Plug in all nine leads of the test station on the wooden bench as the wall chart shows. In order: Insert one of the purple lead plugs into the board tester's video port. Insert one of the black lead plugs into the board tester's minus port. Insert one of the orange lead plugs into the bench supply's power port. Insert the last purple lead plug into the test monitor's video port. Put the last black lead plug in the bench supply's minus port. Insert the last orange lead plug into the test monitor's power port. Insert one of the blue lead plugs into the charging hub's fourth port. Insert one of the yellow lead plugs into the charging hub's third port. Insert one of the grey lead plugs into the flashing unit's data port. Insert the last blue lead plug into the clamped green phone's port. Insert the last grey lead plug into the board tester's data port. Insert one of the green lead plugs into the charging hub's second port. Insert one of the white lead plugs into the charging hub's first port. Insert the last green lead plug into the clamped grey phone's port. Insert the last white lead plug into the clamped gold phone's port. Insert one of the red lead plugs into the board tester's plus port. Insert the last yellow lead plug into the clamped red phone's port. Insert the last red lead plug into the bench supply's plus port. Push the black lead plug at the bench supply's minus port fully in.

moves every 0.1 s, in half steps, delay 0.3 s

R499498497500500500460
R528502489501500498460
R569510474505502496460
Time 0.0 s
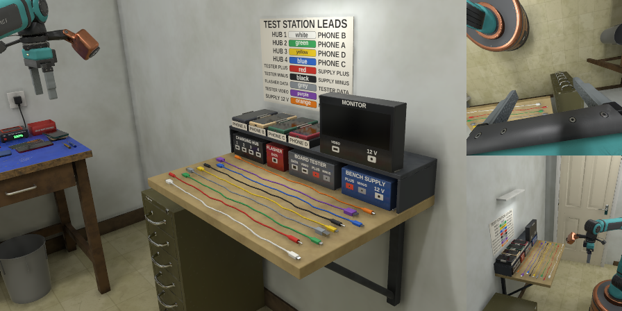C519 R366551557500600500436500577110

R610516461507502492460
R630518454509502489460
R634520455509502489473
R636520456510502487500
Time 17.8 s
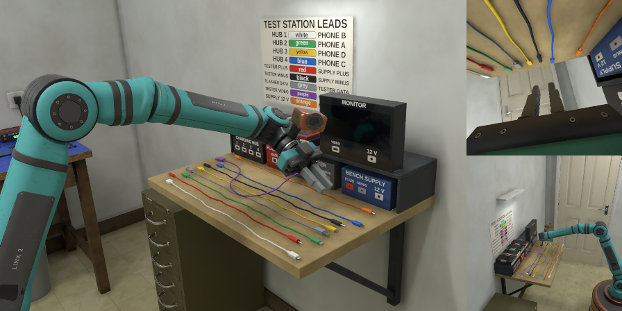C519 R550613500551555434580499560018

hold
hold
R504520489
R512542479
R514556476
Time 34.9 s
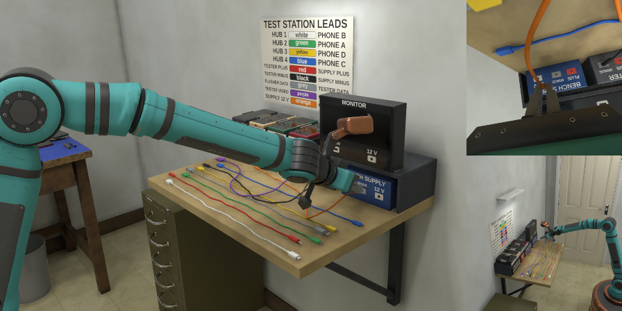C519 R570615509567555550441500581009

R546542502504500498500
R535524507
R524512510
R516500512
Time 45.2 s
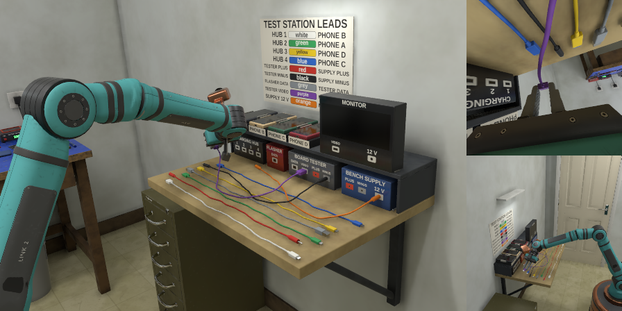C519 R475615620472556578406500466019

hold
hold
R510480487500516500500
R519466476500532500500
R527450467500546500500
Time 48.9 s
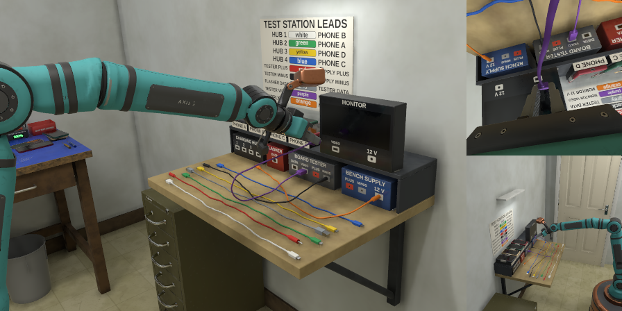C519 R548590538567556549441500581019

hold
R498496499
hold
hold
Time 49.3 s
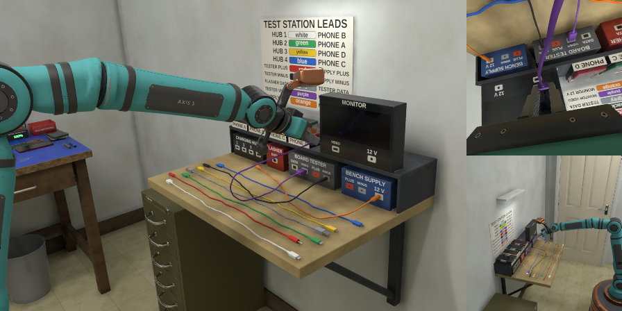C519 R548590538567556549441500581019

R515516495
R532534493
R544546493501500498500
R543540498
R533522503
R524510507
R515502509
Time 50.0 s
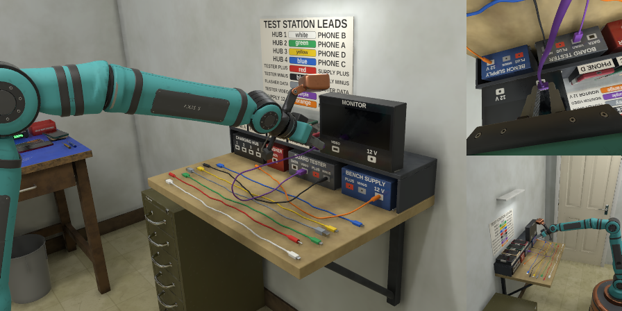C519 R552595538567556549441500581019

R511498509
R508496507
R508498507
R508498507
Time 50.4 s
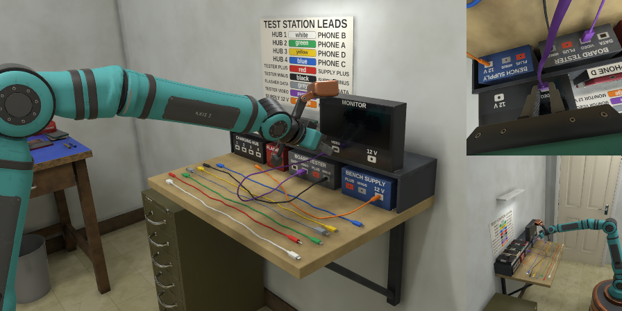C519 R557598539567555549441500581019

R509498508
R509496508
R511496509
R511496509
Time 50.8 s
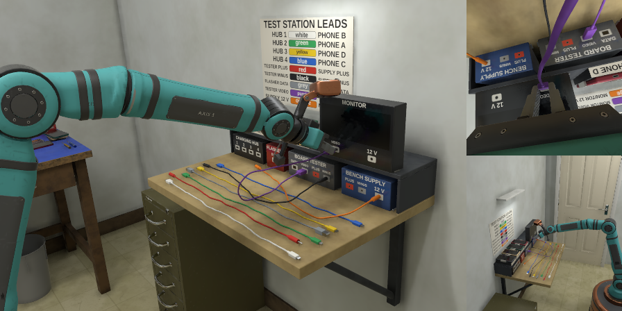C519 R559598540567555549441500581019

R513498510
R511498509
hold
hold
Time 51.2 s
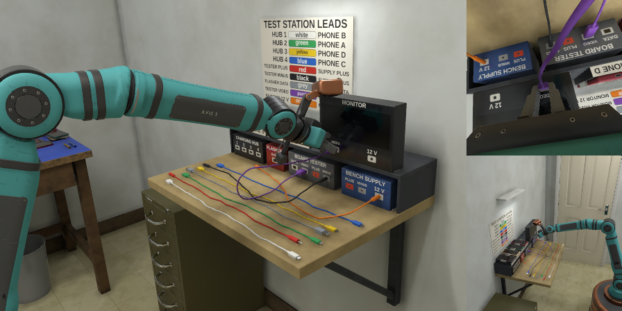C519 R560598541567556549441500581019

hold
hold
hold
hold
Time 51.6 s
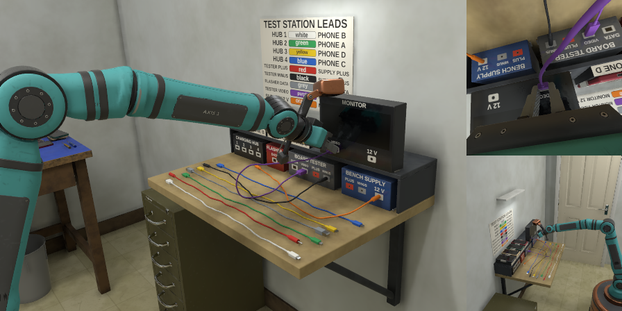C519 R561598541567556549441500581019

hold
hold
R499498502
R496498500
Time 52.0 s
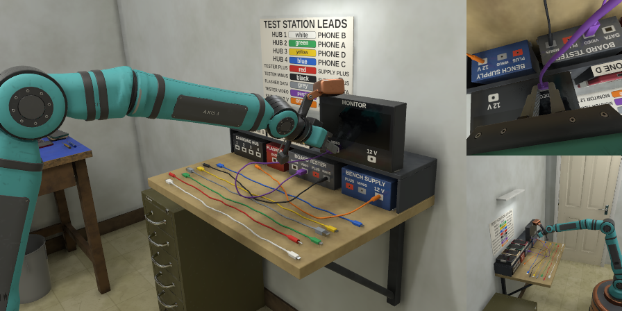C519 R561598541567556549441500581019

R494498499
hold
hold
hold
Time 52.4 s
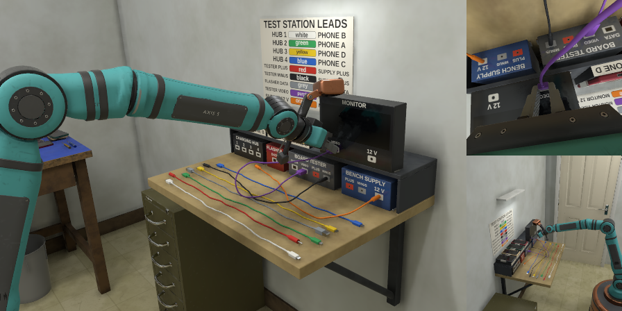C519 R561598541567555549441500581019

hold
hold
hold
hold
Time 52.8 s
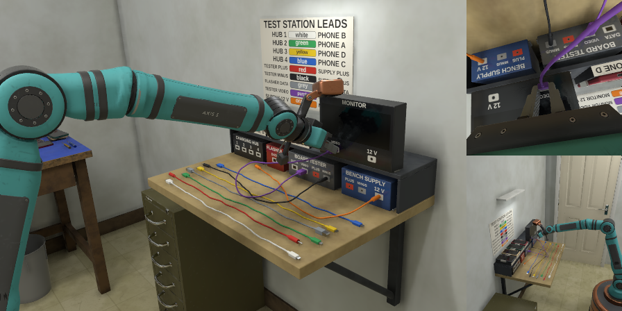C519 R561598541568555549441500581019

hold
hold
hold
hold
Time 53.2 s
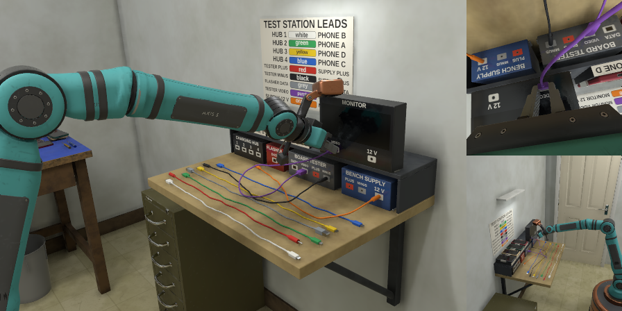C519 R561598541568555549441500581019

hold
R497496498
R496496500499500502510
R496496500499500502509
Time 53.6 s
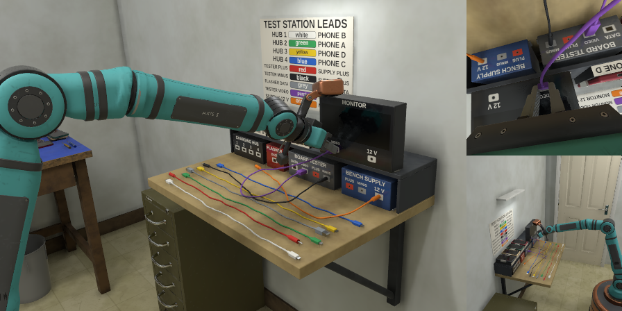C519 R561598541568555549441500581019

R495494497
R479484485
R457470467
R424460448501498498500
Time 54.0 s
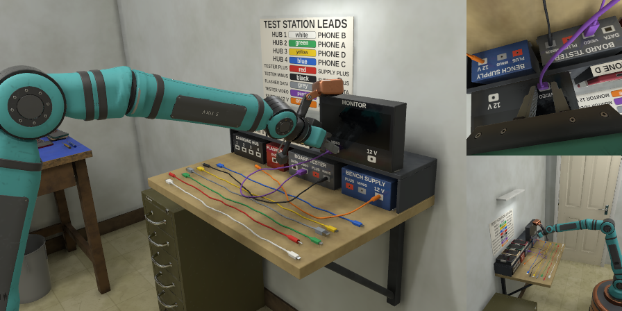C519 R561598541567555549441500581028

R399460439501496498490
R378468459500486500500
R369478493500474500500
R373490536500462500500
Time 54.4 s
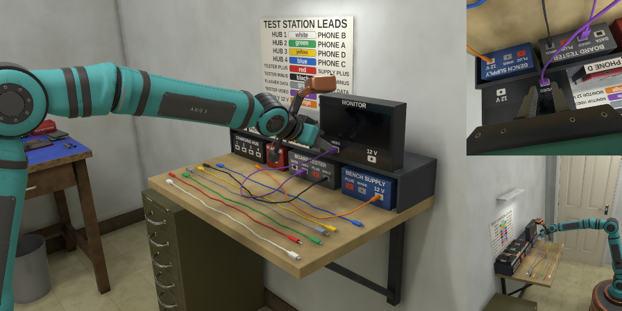C519 R555595537567555549441500581028

R385500567500454500500
R400506585500450500500
R410510591502448501500
R418512591502448501500
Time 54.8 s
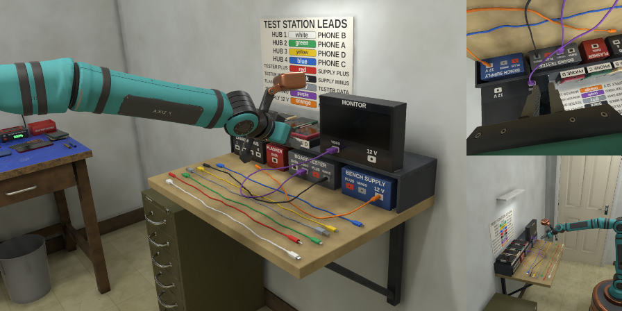C519 R533591535560555559430500571018

R423514589502446501500
R425516590502446501500
R428516590502446501500
R426516588502446501500
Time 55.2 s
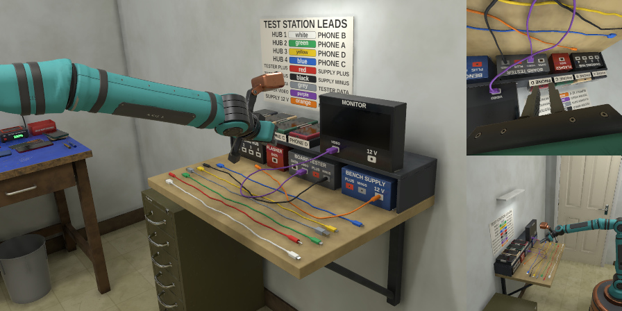C519 R520593548544555571415500552018

R426514588502446501500
R426516588500448500500
R426516588502448501500
R427516591502448501500
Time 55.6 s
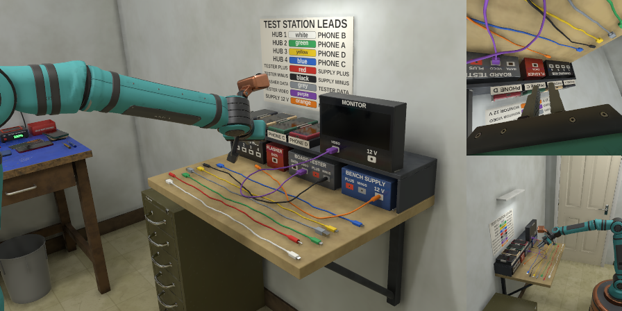C519 R506596564518555582402500521018

R426516588501446503500
R428516590499446502500
R427516587500446500500
R427516587502448501500
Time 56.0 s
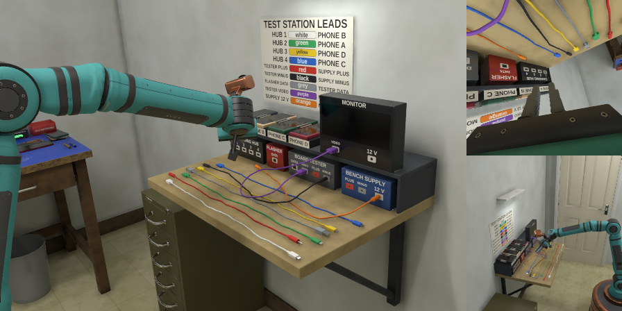C519 R495599579494554584400501492018

R427520587502448501500
R427532587501450503500
R432546583499454502500
R445570568499466502500
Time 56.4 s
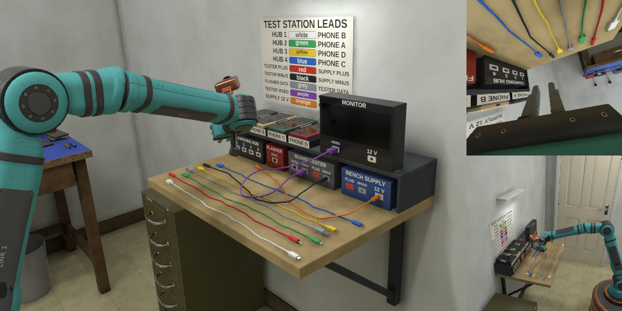C519 R483602593469555578407501463018

R464582548
R480566525502492501500
R492536509
hold
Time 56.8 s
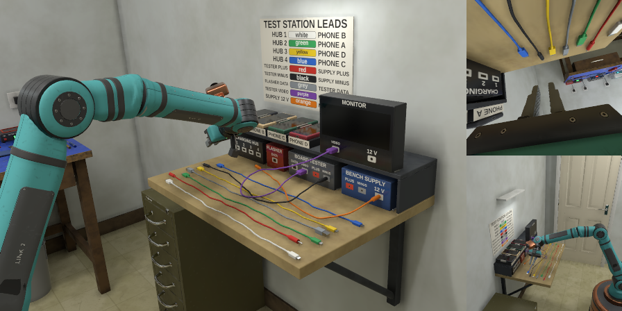C519 R472610606452555568419500442018

hold
hold
hold
hold
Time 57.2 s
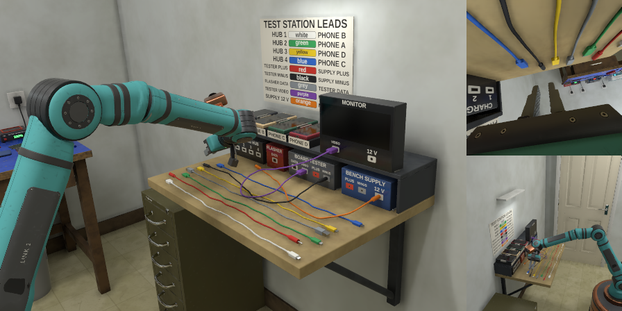C519 R471617609450554568420500441018

R499496497
R500496496
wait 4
R491520511500494500500
R483542520500486500500
R478556524500484500500
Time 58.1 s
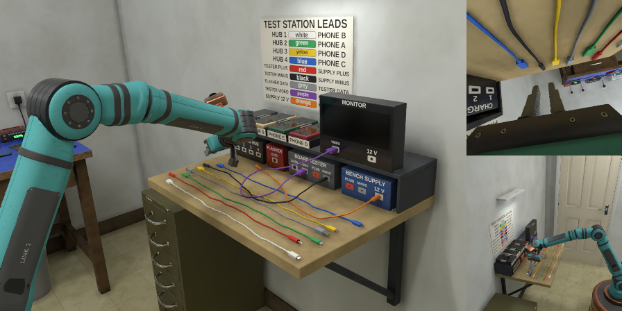C519 R471617608450554568420500441018

R481554519500486500500
R487538511
R493528503
R497516501
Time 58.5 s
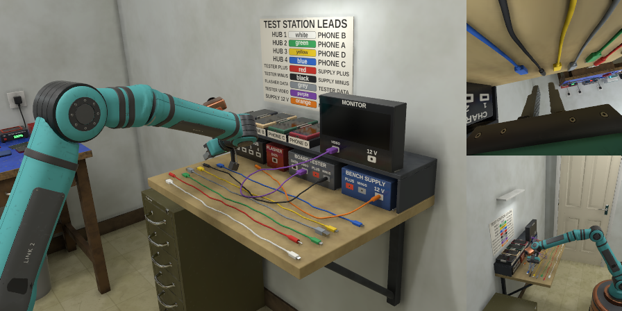C519 R469623611446554565423500436018

hold
R499500497
R499498497500500500482
hold
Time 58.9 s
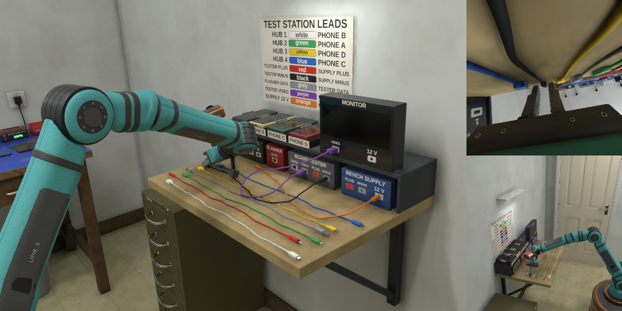C519 R468629613444554563425500434018

R501498498
hold
R501494498
R499476497500506500500
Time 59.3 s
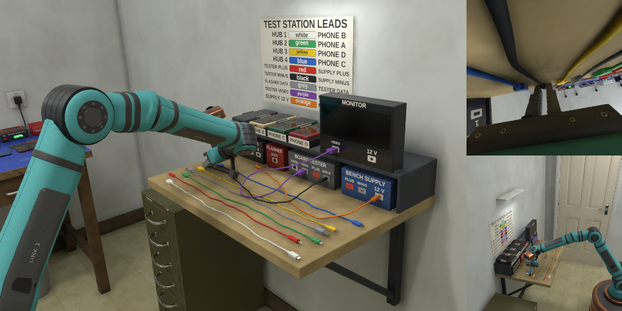C519 R468629613444554563425500434010

R502454497500514500500
R504440493500528500500
R505436491501538498500
R506440490501544498500
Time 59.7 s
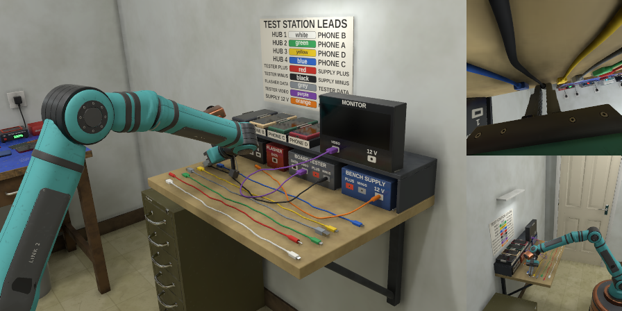C519 R468628613445554563424500435009

R505444491501544498500
R506460494500532500500
R502478497500518500500
hold
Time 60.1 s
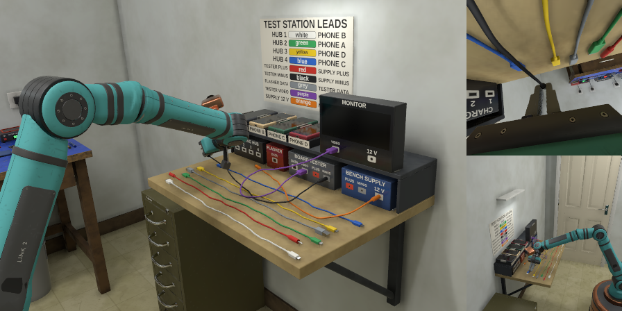C519 R469618612459554573413500451009

R499496497
hold
R499496497
R502486497500508500500
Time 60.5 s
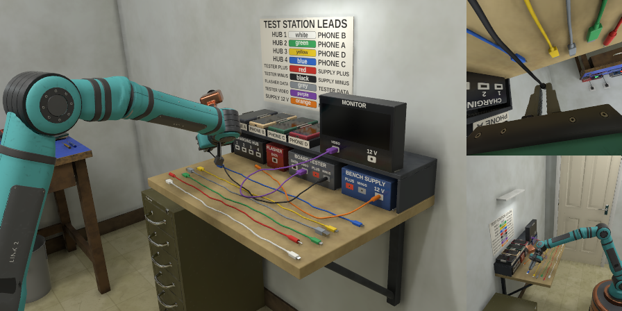C519 R469615611467554577408500461009

R510466492500524500500
R514446488500538500500
R519436484501548498500
R521434485501550498500
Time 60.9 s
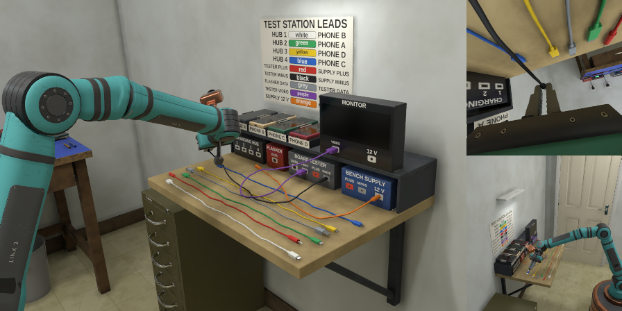C519 R470614611469554578407500463009

R522436483501550498500
R527436479501550498500
R531436472501550498500
R541442459500550500500
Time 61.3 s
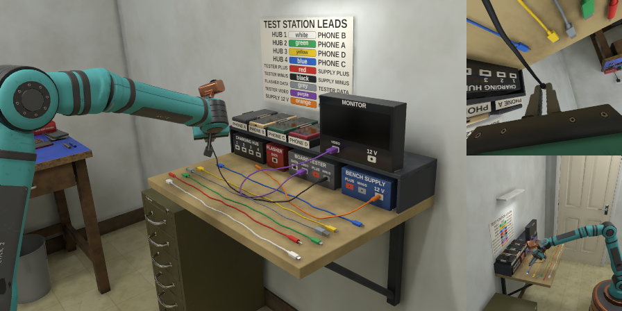C519 R473604609490554583401499488009

R553446443500550500500
R570456423498548499500
R583470405499540497500
R593484392499534497500
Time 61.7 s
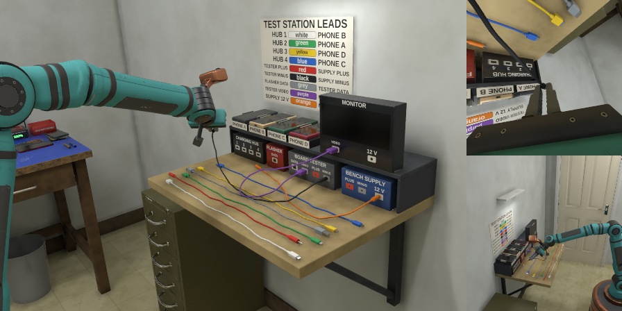C519 R478595604513554583401499516009

R597494385498528499500
R598496384498526499500
R596498383498524499500
R598500384500526500500
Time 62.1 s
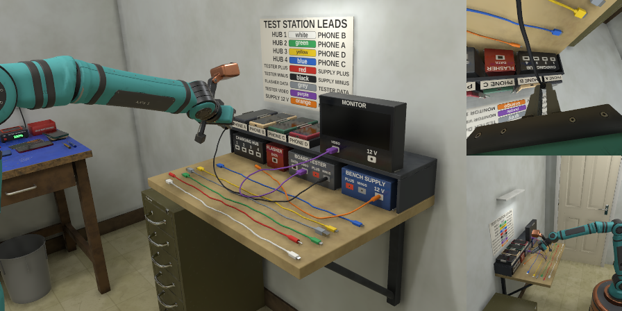C519 R489590592530554579407500536009

R598500384500526500500
R598500384498526499500
R596498383498524499500
R595500384498524499500
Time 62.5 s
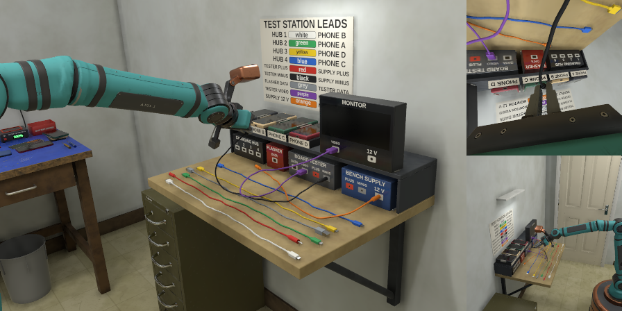C519 R507590571542554573414499550009

R597500385498524499500
R597500385498526499500
R598500384498526499500
R596498383500526500500
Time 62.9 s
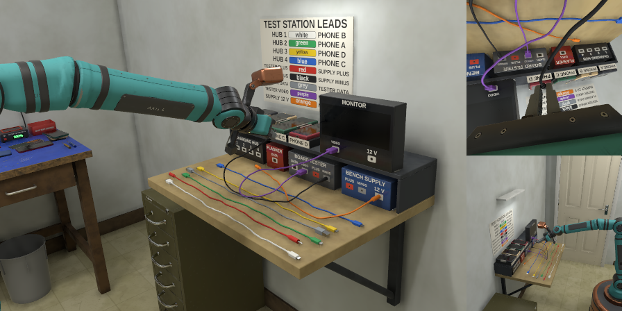C519 R523590552552554566421499562009

R596500383500524500500
R596508390498524499500
R597524400498522499500
R590550428498518499500
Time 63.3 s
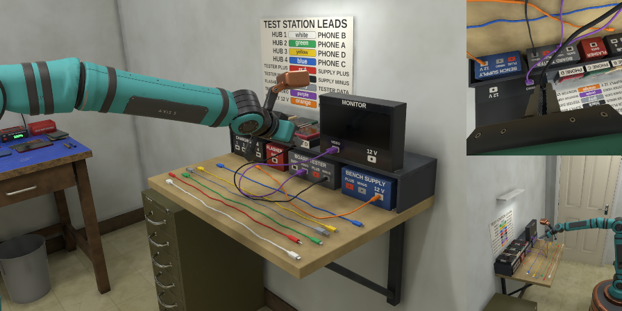C519 R537590536559554559430499571009

R575582461
R554604492
R534616509
R519596511
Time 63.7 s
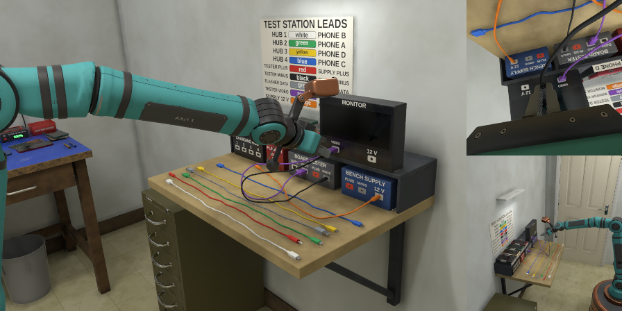C519 R554595518567554551439499580009

R509558505
hold
R498502499
hold
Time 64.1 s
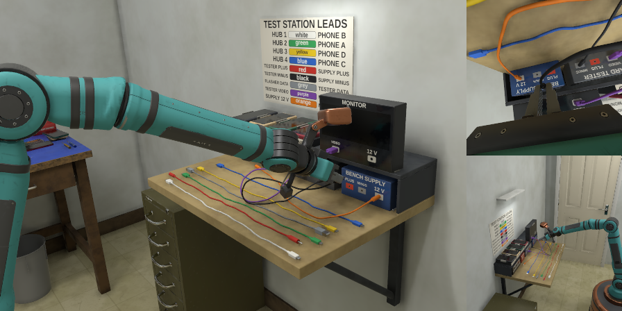C519 R561613519567554550441500580009

hold
hold
hold
R496496502
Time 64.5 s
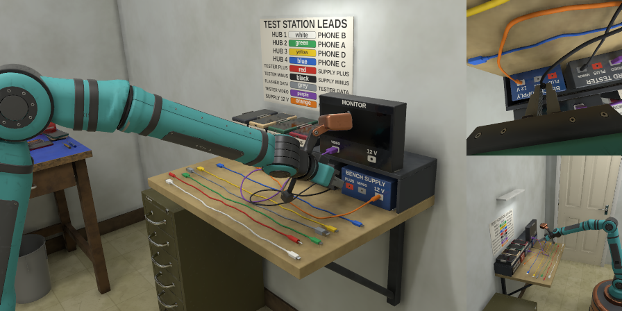C519 R561615519567555550440500580009

hold
R495496504
hold
hold
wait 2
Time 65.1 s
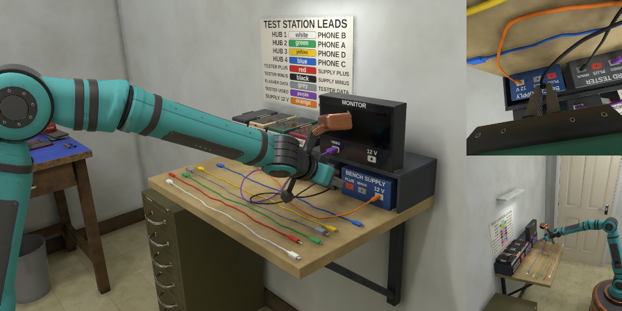C519 R561615519567555550440500580009

R516516496
R532534493501500498500
R545546495
R545542499502502497500
R535524504
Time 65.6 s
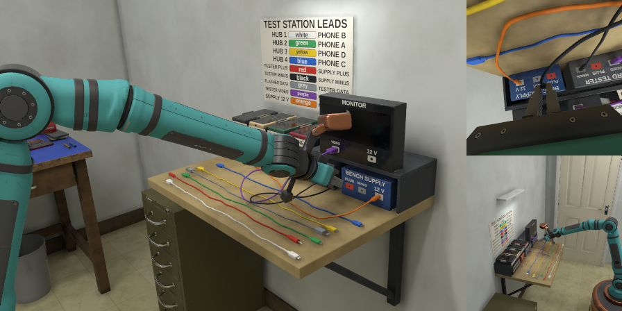C519 R561615519567554550440500580009

R524512507
R515502509
R511498509
R509498508
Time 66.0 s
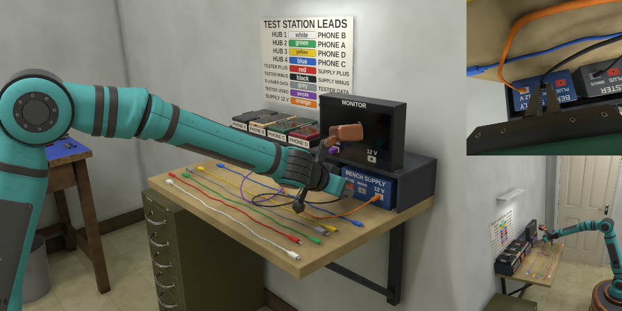C519 R568622519568554550441500581009

R507498509
R507496509
R507496509
R509496508
